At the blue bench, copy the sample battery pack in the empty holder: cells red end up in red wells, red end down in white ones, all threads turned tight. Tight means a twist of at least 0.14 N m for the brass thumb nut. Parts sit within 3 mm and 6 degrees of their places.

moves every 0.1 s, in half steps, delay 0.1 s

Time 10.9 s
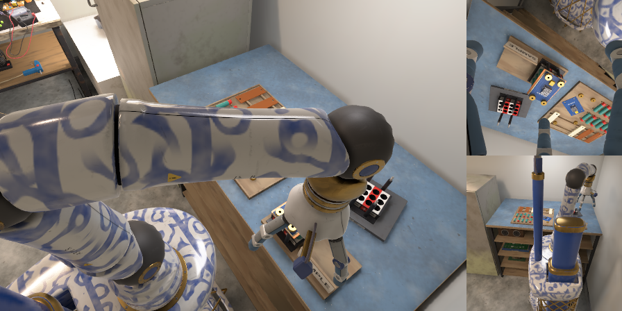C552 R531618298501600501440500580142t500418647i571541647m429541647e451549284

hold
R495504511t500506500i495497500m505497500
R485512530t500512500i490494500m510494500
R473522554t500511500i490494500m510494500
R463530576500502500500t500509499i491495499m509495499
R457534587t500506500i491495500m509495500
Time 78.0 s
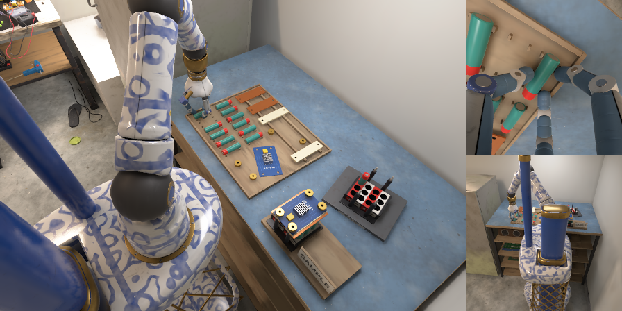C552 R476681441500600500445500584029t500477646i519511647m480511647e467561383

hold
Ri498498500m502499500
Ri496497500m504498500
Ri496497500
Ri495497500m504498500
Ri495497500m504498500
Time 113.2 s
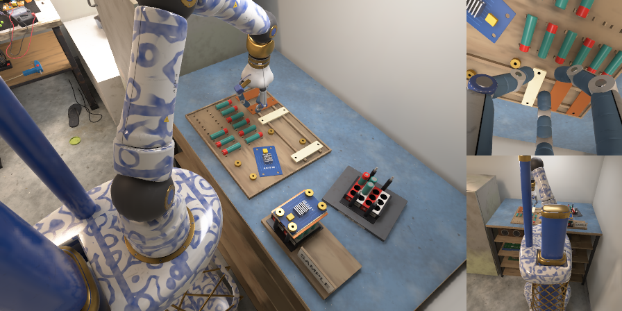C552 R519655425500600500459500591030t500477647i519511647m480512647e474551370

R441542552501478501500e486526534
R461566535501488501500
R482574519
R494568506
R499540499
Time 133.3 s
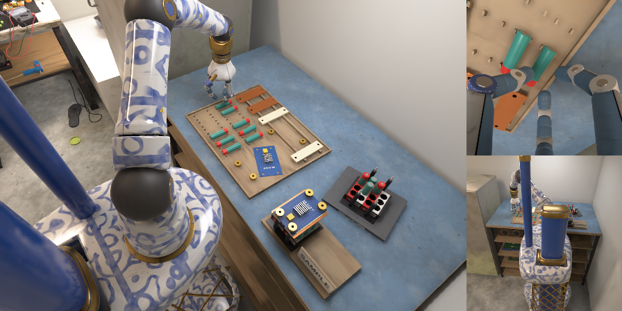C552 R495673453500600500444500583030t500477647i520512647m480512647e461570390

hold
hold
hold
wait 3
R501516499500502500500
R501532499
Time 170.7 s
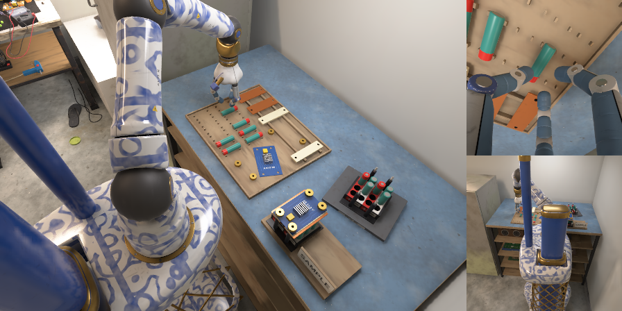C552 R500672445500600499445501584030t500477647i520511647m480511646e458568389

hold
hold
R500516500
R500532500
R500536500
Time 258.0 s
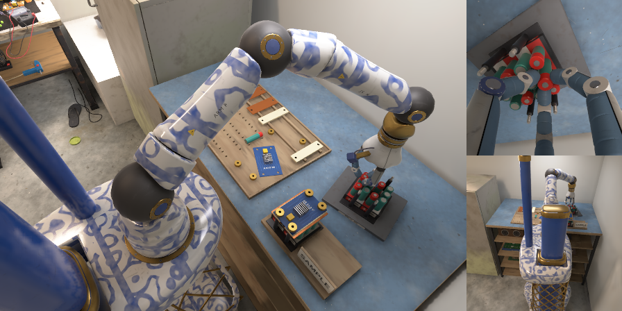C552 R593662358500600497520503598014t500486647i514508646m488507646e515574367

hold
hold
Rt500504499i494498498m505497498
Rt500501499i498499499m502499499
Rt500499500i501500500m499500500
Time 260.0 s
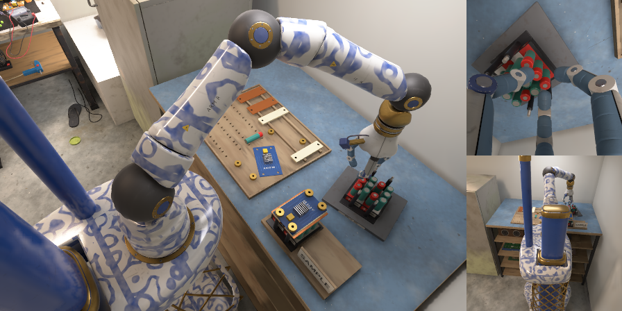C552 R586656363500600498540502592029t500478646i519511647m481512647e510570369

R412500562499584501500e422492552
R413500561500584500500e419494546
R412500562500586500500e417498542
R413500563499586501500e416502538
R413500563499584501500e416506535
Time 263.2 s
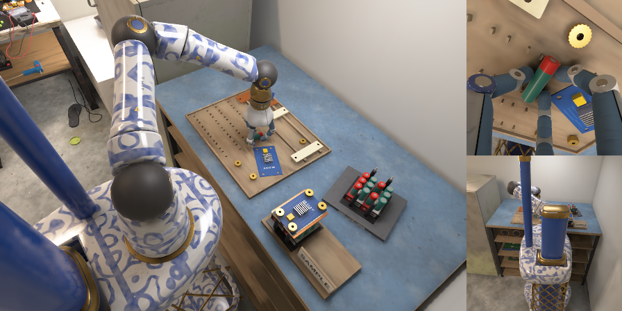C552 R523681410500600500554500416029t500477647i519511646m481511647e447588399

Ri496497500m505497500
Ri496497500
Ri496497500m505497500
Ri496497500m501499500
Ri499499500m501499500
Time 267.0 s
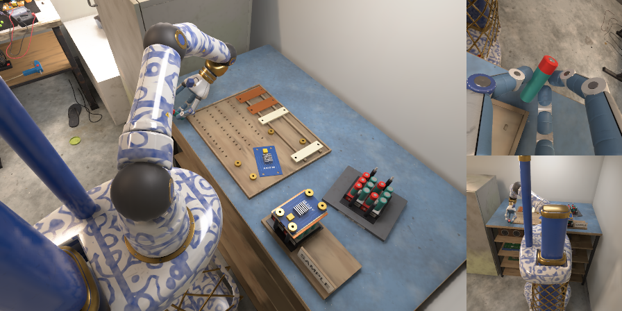C552 R455675434433560457446500584018t500476647i511507646m489507646e463593402

hold
hold
R501508501501500499500
R504516504501500496500
R509514506
R511504508
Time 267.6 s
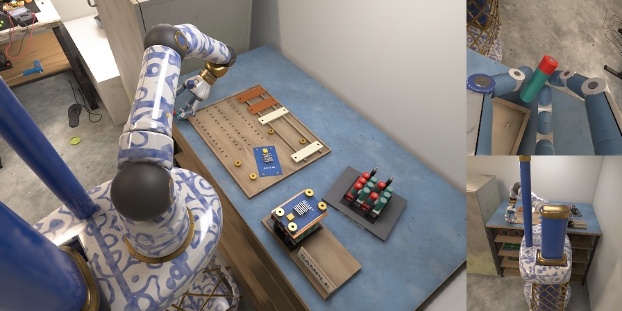C552 R456677435434562457446500584018t500476647i511507646m489507646e463594402

R511498508
R510498507496500501500
R510500507493500502500
R510500507494500500500
R510500507494500500500
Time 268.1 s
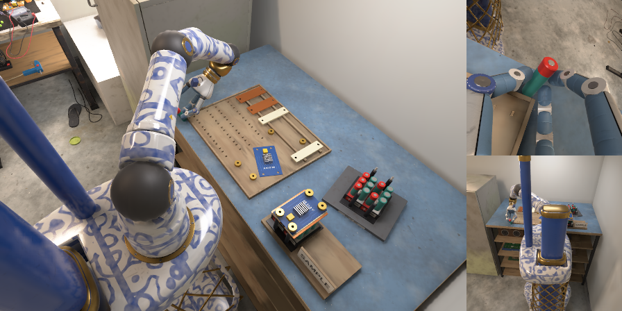C552 R459678437434560455446503584018t500476647i511507646m489507646e466598403

R511500508494500500500
R510502507493500502500t500504499i500498500m500499500e524522501
R507502507e525516500
Rt500503499m502499500
hold
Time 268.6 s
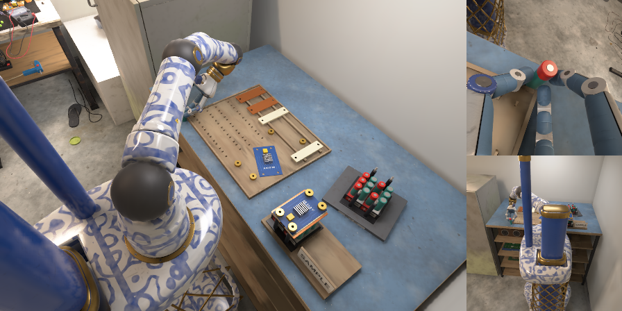C552 R461678439433557452446507584017t500477646i512507646m489506646e471604403

R500500500i498497499
hold
hold
hold
R499498499511500486500t500501500i499499500m500499500
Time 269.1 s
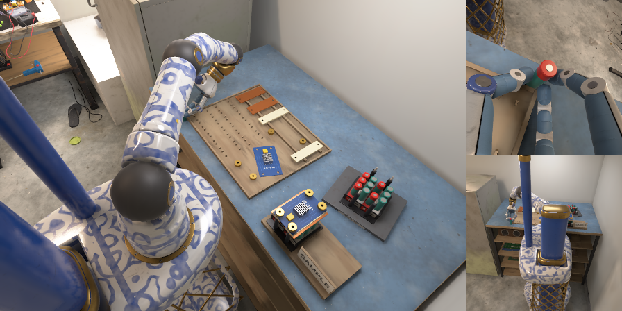C552 R461678439433557453446506584016t500477646i512507646m490506646e471604403

R497494497519500471500t500501500i500501500m499500500
R496486493525498466500t500499500i501501500m499501500
R498484493525498466500t500498500i502501500m498502500
R497482492526498464500t500497500i503500500m498502500
R496480490526496464500t500498500i503501500m497502500e429422459
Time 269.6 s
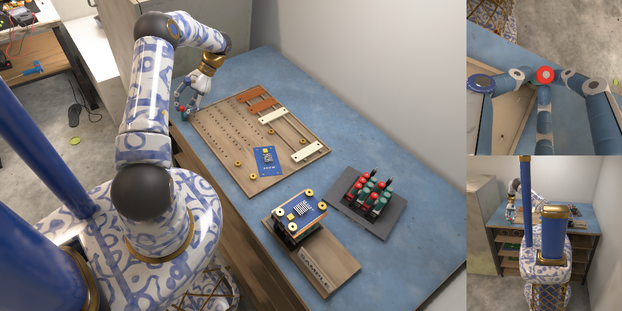C552 R461677438449578464447504585018t500476647i513508647m489506646e460586399

R496480490525496466500t500501500i505502500m493504501e429432456
R496482493525498466500t500503500
R494484492524498464500t500504500
R494486489524498464500
R494488492525498466500t500501500m499500500
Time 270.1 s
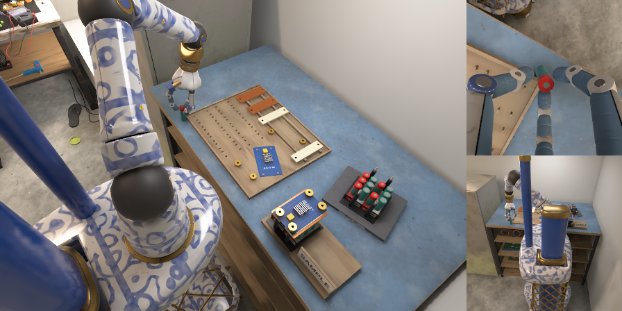C552 R461672436481597487446501584027t500478647i518510647m482511647e442567386

R494492494524498467500t500503500i497499500m502498500
R497496497515500479500t500505500i495498500m504497500
R499498499506500491500t500505500m504497500
Rt500505500i495497500m505497500
Rt500505500i495497500m505497500
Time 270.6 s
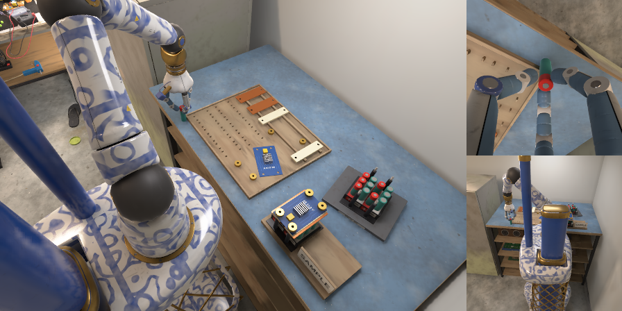C552 R461671436500600501446499584018t500483647i515509647m485508647e432559376

Rt500505500i500500499m501500500
Rt500502499i496498498m504499498
Rt500504497i492495495m508496495
R500498500t500504497i490494495m509494495
R500486500i491495496m508495496
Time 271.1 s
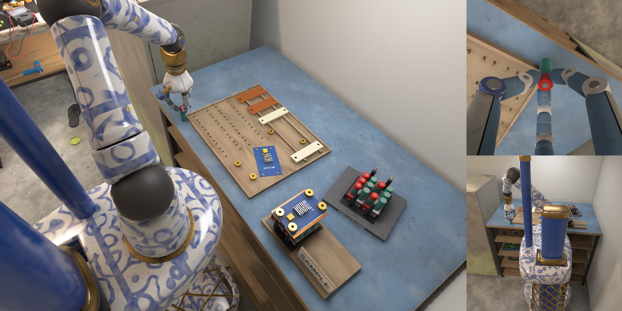C552 R461671436500600500446500584015t500486647i514508647m486508647e432560376

R499472499e493492487
R499466499t500505498i492497497
R496468499
R500480500
hold
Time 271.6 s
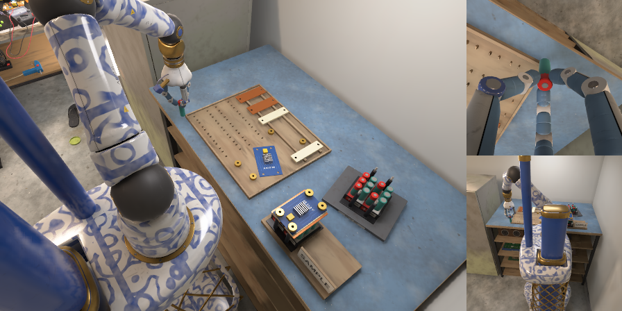C552 R460664435500600501446499584014t500486646i513507647m486507647e432557372

R500498500
hold
R500494500
R500466500
R503434497
R515416490
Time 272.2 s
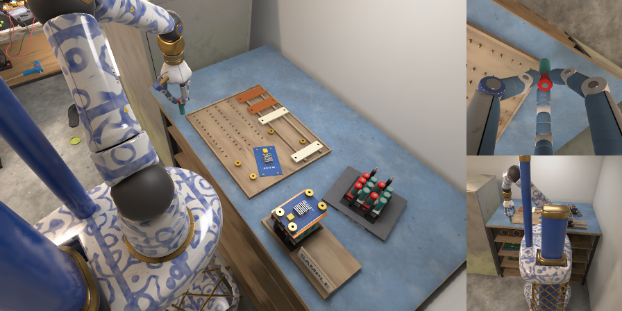C552 R460662435500600500446500584014t500486646i513507647m486507647e432555371

R531416483499498499500e518468462
R558442467499496499500e525470469
R580474452497496500500e536474477
R591492446497496500500e542478482
R593498445497494500500e539482485
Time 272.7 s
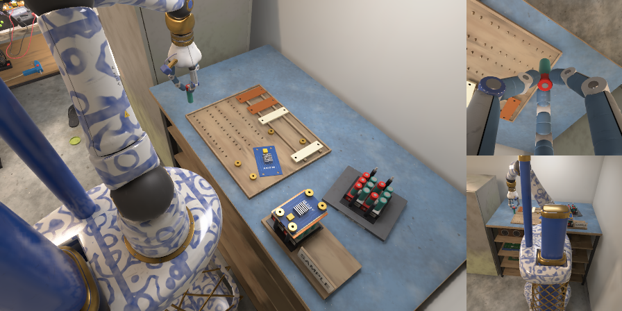C552 R472643428500600500444500583014t500486646i513508647m486507647e439546361

R591500444499494499500i491496496m509497497e538486490
R593500445500494500500e538488490
R591498446500494500500e538492495
R593500445499496499500
R593500445499496499500
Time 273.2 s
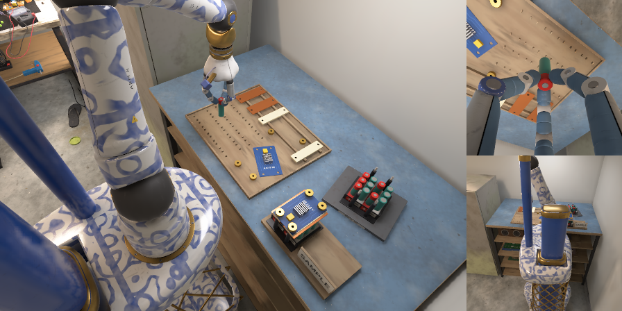C552 R498643413499600500440500580014t500486646i513507647m487507647e450542358

R593500445499494499500
R591500446499494499500
R591498446499496499500e537508514
R594498446499496499500e538510518
R591500446499494499500e545512516
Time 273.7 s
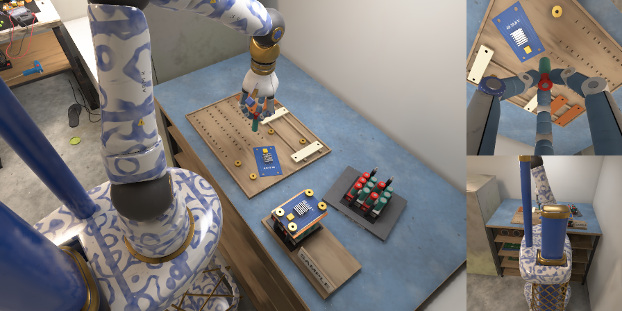C552 R523643397500600499436501577014t500486646i513507647m487507647e462542359

R591500446e550514515
R593500448500496497500e554516513
R593500445499494499500e558518512
R591500446500494500500e561520512
R593500445501496499500e564524509
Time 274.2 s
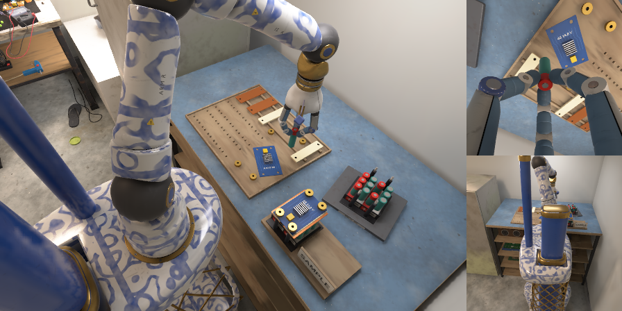C552 R548643382500600498432501573014t500486646i513507647m487507647e476547364

R593500445500496497500
R593498445499494499500
R594498446500494497500
R591500446500496497500
R591500446500496497500i491497496m509496495e573542488
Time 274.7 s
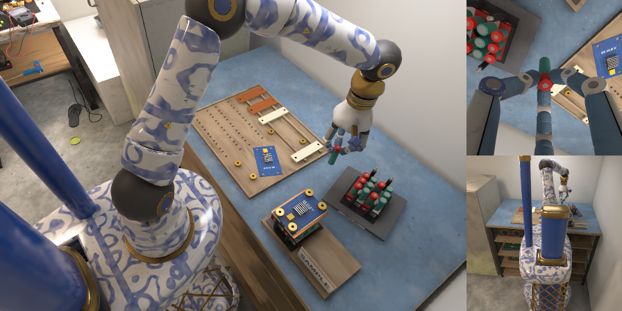C552 R574643367500600497428502570014t500486646i513507647m487507647e496555364

R594500446500496497500e578548483
R590504448501494499500e576548476
R574522455e565548476
R553544468500498497500e551544482
R528554485e530532495
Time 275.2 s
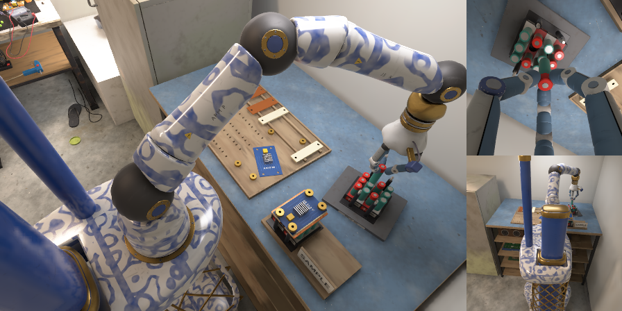C552 R595644353500600497425502567014t500486646i513508647m487507647e517568359

R508552497
R501544501
R499536501
R500520500
hold
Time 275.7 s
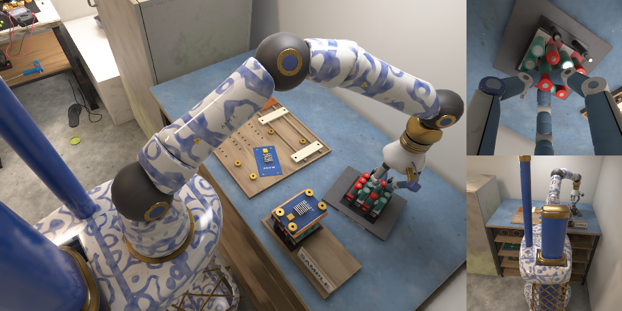C552 R601658350501600497425502566014t500486646i513508647m487507647e522574358

hold
hold
R500500500501500501500
R500504500501500504500
R500508500
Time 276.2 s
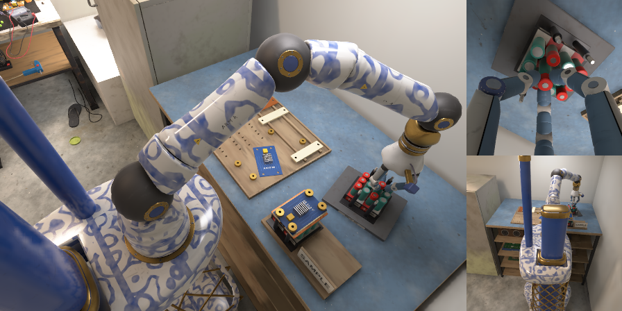C552 R601659350501600498425502566014t500486646i513508647m487507647e522574358

R500510500
R500510500
R500512500
hold
hold
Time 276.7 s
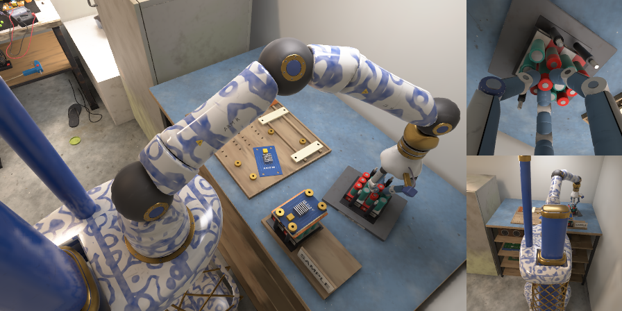C552 R601662350499600498425501566014t500486646i513508647m487507647e523576358

hold
Rt500502499i495499498m504498498
Rt500501500i499500500m501500500
Rt500499500i501500500m499500500
Rt500498500i502501500m499501500
Rt500498500i502501500m498501500
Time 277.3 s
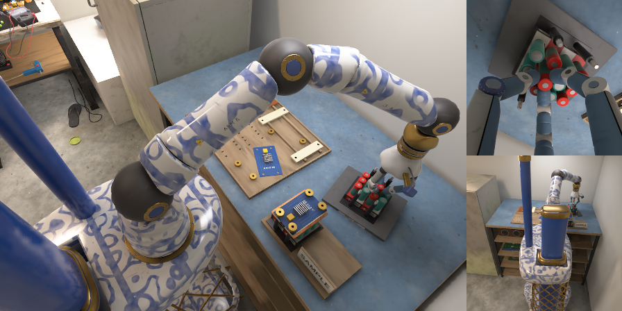C552 R601662350499600498425501566016t500485647i514508647m486508647e523576358

Rt500497500i503502500m498502500
Rt500497500i503502500m497502500
Ri503502500m497502500
Rm497502500
Rm497501500
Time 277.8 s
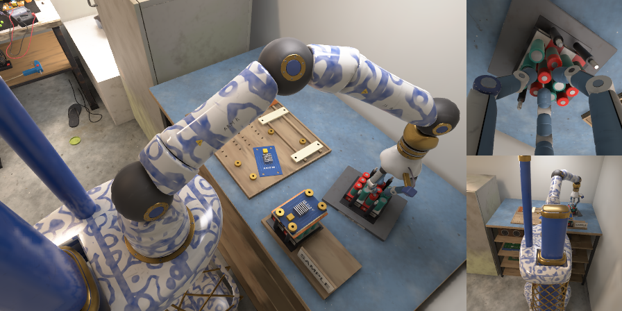C552 R601662350499600498425501566022t500481647i517510647m484509647e523576358

hold
Ri499500500
R500484500
R500460500
R500458500m500500501
R500480500m501500500
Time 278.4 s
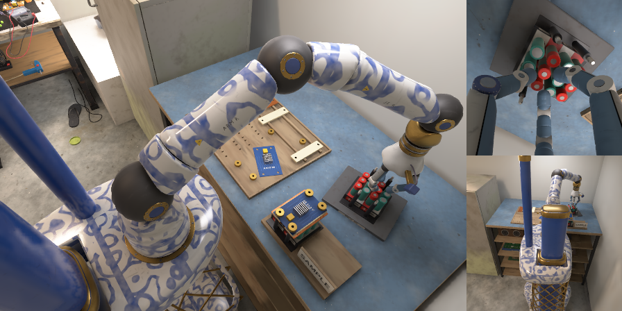C552 R601658350500600498425501566025t500481647i518510647m481510647e522574357

Rm502500500
R500500500t500499500
hold
Rt500496501i502501501m498501501
Rt500482505i515509505m485508505
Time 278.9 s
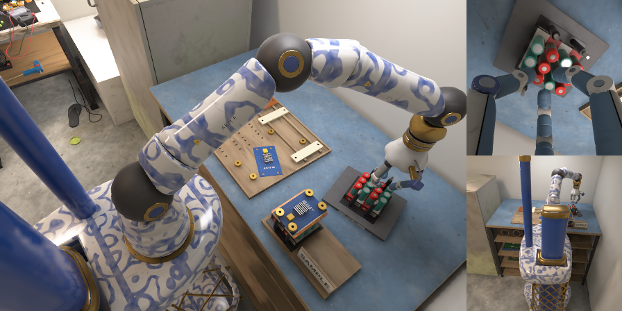C552 R601656350499600498425501566025t500480647i518510647m482510647e522573357

Rt500460505i534520505m466520505
Rt500450500i545526499m455526499
Rt500460496i538522495m461522495
Rt500476495i523513494m477513494
Rt500489496
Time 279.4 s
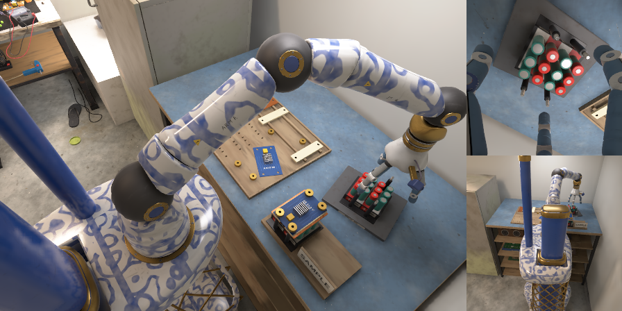C552 R601656350499600498425501566135t500424649i565538649m435538649e522573357

Rt500495498
hold
R492500509500504500500t500511500i496497500m504498500
R479500524500514500500t500514500i491495500m510495500
R462498544500524500500t500512500i490494500m510494500e468488536
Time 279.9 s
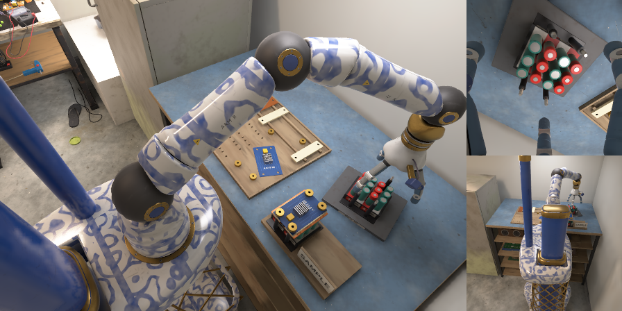C552 R600656352499600498427501568139t500424647i568539647m432539647e522573357

R447498563500536500500t500508499i491495499m509495499
R436498577500544500500t500506500i491495500m509495500
R433500580500544500500t500505500i491495500m510494500
R433500580499544501500t500505500i490494500m510494500e440488548
R433500580499546501500t500506500i491494500m510494500e440494548
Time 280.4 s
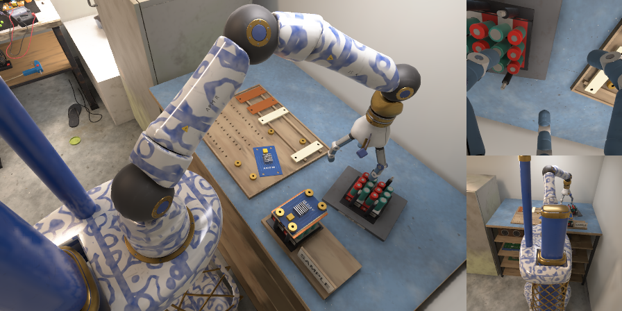C552 R586656369500600499452501588109t500436647i554531647m447531647e509568368

R433500583500546500500t500507500i490494500m510494500e440496542
R433498580500544500500t500508500i490494499m510494498e441498538
R433498580499544501500t500508500i490494495m510494494e443500536
R433500580499546501500t500508500i489494491m510494490e445504533
R435500579500546500500t500508500i494497494m505497494e444506532
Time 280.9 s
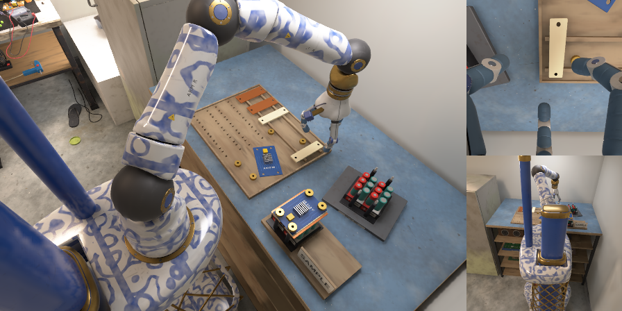C552 R566655393499600499498501600074t500448647i536521644m465520643e492566380

R435500579500544500500t500511495i496498494m504498494e444508529
R433500580500544500500t500512491i497499496e447512526
R435500579500546500500t500510492i499500500m501500500e448514525
R435500579500546500500t500504500i496497498m505497498e449516523
R435500582500546500500t500498502i500499498m501500499e452520523
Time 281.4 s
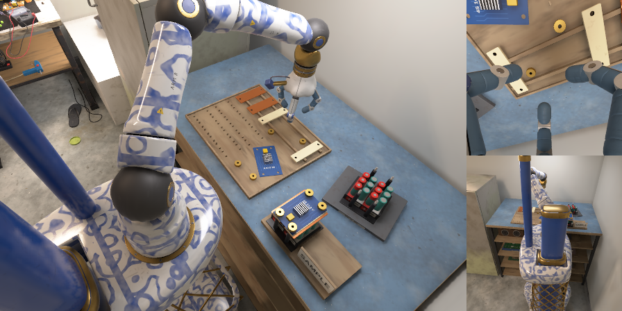C552 R548655416500600499541501591054t500465638i530518637m470517636e476569388

R435500582503546500500t500501497i500500498m500500499e454522522
R435500579501544499500t500502497i499500500m500500499e456522519
R436506577500546500500t500504497i495498498m504497498e462528519
R436518577500550500500t500501497i501500500m499500500e466538523
R450538563503540500500i502501500e473540522
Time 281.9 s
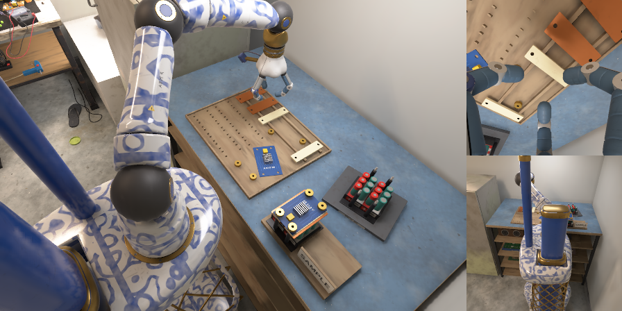C552 R532656436500600499572500569049t500466637i527516635m473516634e464576394

R467562540503520500500
R485574519
R496572507
R500554500
R501524499
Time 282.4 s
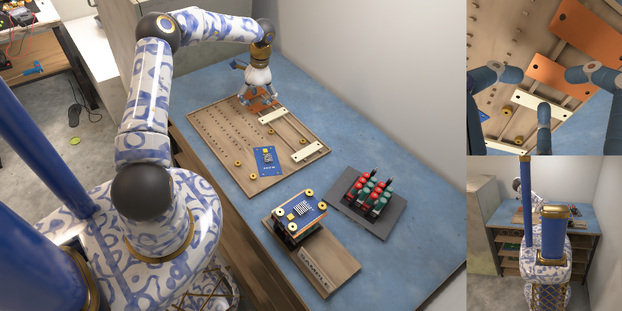C552 R524674446500600500584500554051t500466635i529517635m471517635e461586399

hold
hold
R501516499
R503530500
R503526500
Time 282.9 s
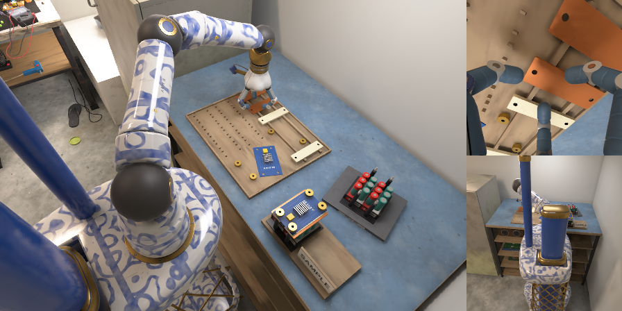C552 R524678446500600500584500555051t500466635i529517635m471517635e461588400

R501514499
R499510499e496510504
R500508500t500503498i498499498m502499498
R500506500t500509498i493496498m507496498
R500504500t500512498i490494498m510494498
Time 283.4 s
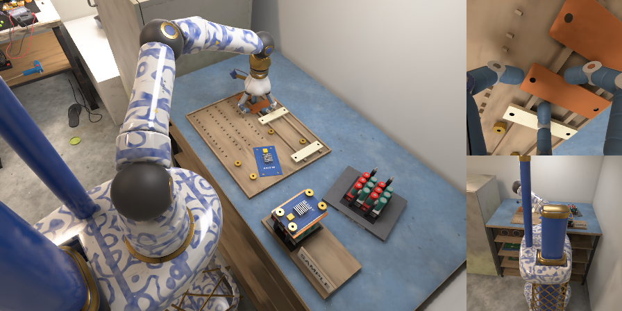C552 R524682446500600500584500555048t500468634i528516634m472516634e461591401

R500502500i491495499m510495499
Rt500495501i497499498m503499498
Rt500495500i495499496m505499496
Rt500497500i495498496m505498496
R500490500t500500499
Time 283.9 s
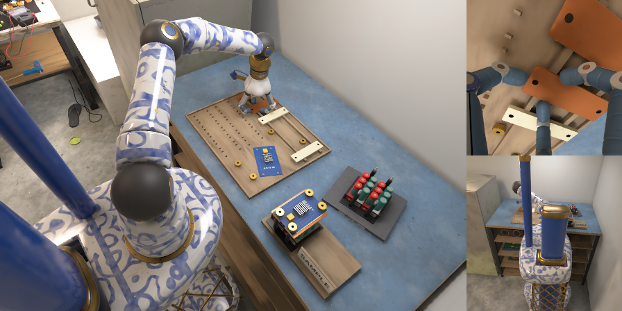C552 R524682446500600500584500555042t500470634i525513633m475513633e461591401

R500480500
R500470500
R501466499
R500476497
hold
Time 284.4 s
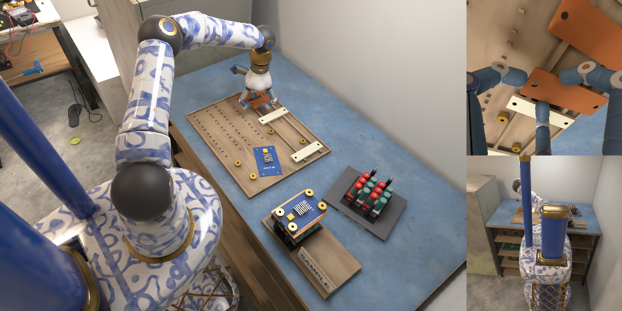C552 R525676446500600501584500555041t500471633i525512633m475512633e461588400

hold
hold
R500466500
R500428500e497470489
R503406494e497462483
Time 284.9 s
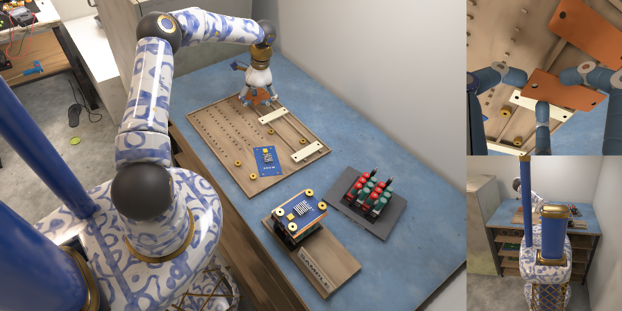C552 R524671446500600500584500555041t500471633i525512633m475512633e461586399

R512404484e500458480
R533432454500496500500
R551468424501492499500
R560490410503492497500
R559496407501494496500e520474483
